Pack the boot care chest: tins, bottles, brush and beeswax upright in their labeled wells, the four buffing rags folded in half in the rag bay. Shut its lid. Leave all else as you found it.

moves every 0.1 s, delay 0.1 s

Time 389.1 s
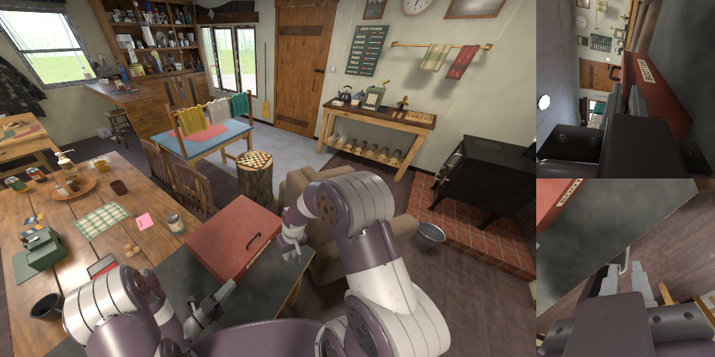C539 R516666337500600500592500539021e527552298 L460696324562501578500600500014e411630294

R501499499500500500540 L499499495500500500540
R500499499500500500540 L497499491500500500540
R500499499500500500519 L496499486500501500528
L493498481
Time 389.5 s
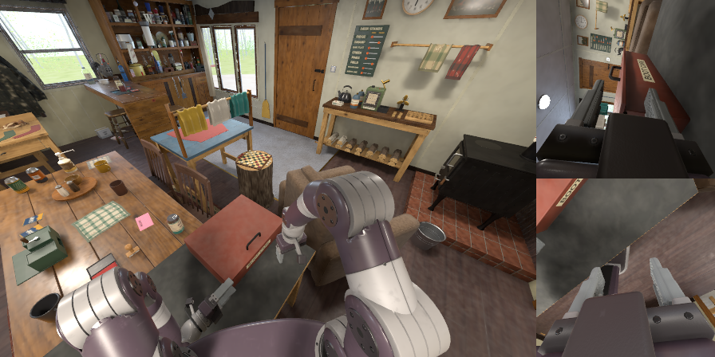C539 R515666337500600500592500539080e527552298 L458695321562501578500600499080e407630290

L491496478
L489492479e471497471
L488489481
R501500499 L487487483
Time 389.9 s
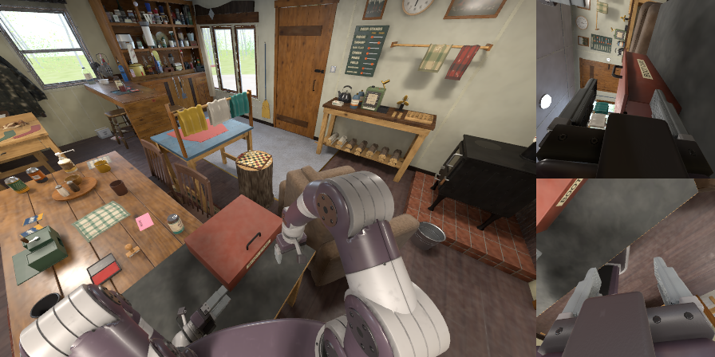C539 R516666337500600500592500539080e527552298 L454693313562501578500600499080e397628278

L486486484
L486485484
L487485484
L487485484
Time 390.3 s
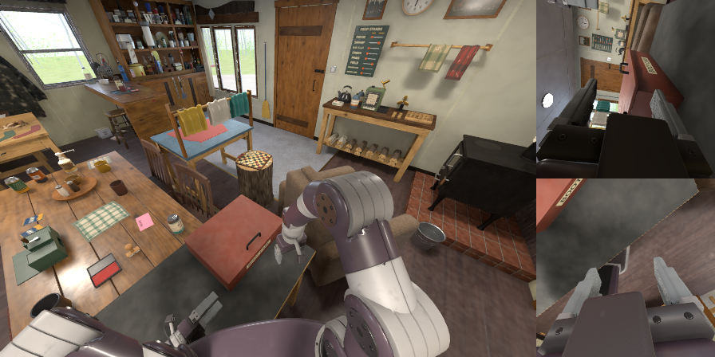C539 R516666337500600500592500539080e527552299 L448687306562501578500600499080e390622265

L486485484
L485485484
L486486484
L489488487501500500500
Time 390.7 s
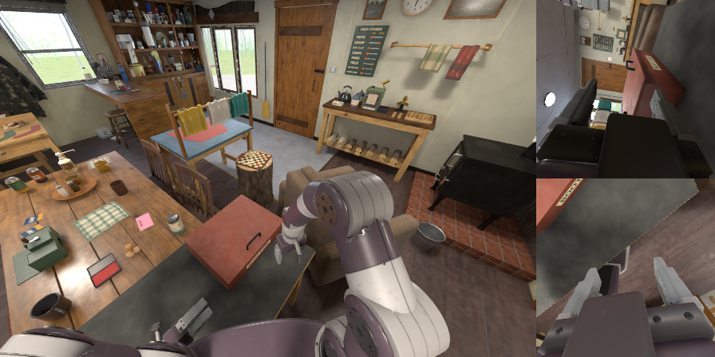C539 R516666337500600500592500539080e527552299 L442681299562501578499600499080e388615254

L492490490
L494493493
L497496496
L499498498
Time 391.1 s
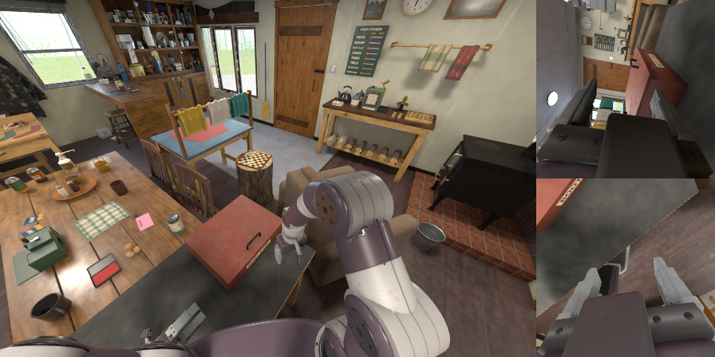C539 R516666337500600500592500539080e527552299 L439679296562500578499600500080e387612250

hold
L501499500
hold
L501499500
hold
R501500500
L501500501
hold
